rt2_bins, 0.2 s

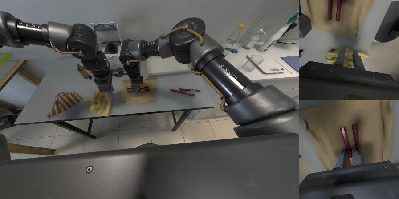R 540 42 18, 0 0 -100, 100 1 0, 19. L 477 180 98, 1 1 -100, -100 -1 -1, 24. Base. Head -5 58. Camera 119 -6 558, 53 -5 -85, -9 -100 0

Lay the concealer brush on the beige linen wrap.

0 128 127 140 128 128 128 211 128 128 128 128 128 128 200 128 128 128 128 128
